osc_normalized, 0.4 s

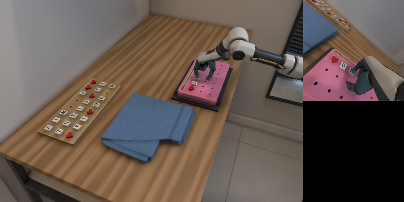R 506 -579 66, 2 -1 -100, 96 -26 2, 18, tips 15 23 125, 15 69 125, 7 44 74, -10 40 66, -22 39 59. Base. Camera 591 366 710, 12 -75 -65, -99 -15 0

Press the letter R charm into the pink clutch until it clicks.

[-0.008, 0.003, -0.068, 0.000, 0.000, 0.000, 0.62, 0.000, 0.000, 0.000, 0.000, 0.000, 0.000, 0.000, 0.000, 0.000, 0.000, 0.000, 0.000, 0.000, 0.000, 0.000, 0.000, 0.000, 0.000]
